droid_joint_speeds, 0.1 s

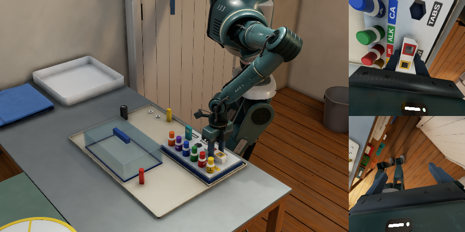R joints -7 118 27 129 123 -87 46, 306 -294 350, 0 0 -100, 0 -100 0, 110. L joints 36 113 -90 129 70 -39 -26, 163 458 50, 0 0 -100, -78 -62 0, 40. Torso joints 439. Base. Camera 353 1710 985, -2 -85 -53, -100 3 0

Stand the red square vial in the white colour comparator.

[-0.05, 0.02, -0.01, 0.01, -0.03, 0.05, 0.01, 0.00, 0.25, 0.30, 0.41, 0.06, 0.77, -0.46, -0.40, 0.63, 0.015, 0.000, 0.000, 0.00]
